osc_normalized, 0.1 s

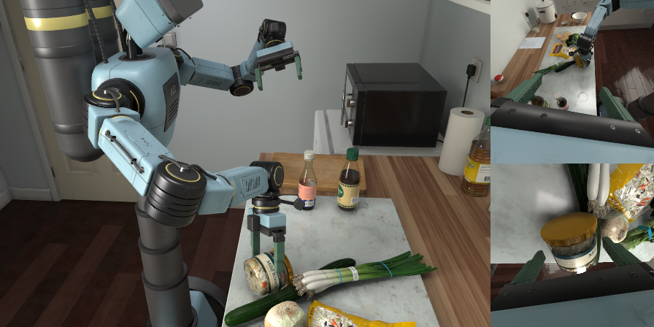R 393 -307 78, 3 -39 -92, 52 -78 35, 110. L 405 107 406, 14 -84 -53, -96 2 -29, 110. Camera 447 -1073 751, -11 88 -47, 99 11 -3

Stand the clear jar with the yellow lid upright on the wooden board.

[0.003, -0.019, -0.046, 0.000, 0.000, 0.000, -1.00, 0.000, 0.000, 0.000, 0.000, 0.000, 0.000, -1.00]
